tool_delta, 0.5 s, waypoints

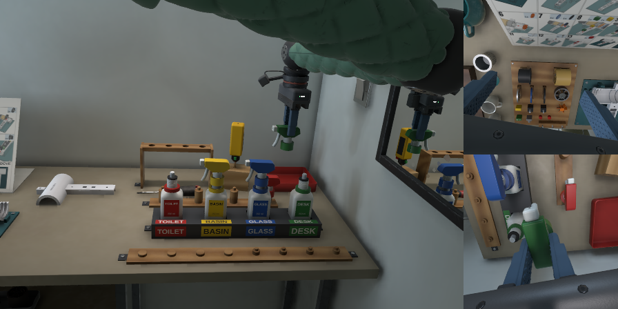R 180 307 1042, 0 100 0, -23 0 97, 23. L -959 276 1050, 0 100 0, 100 0 -8, 110. Base. Camera 1383, 2 35 94, 100 -7 0

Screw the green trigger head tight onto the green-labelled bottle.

R467429496500500494477 L500500500 B500500500
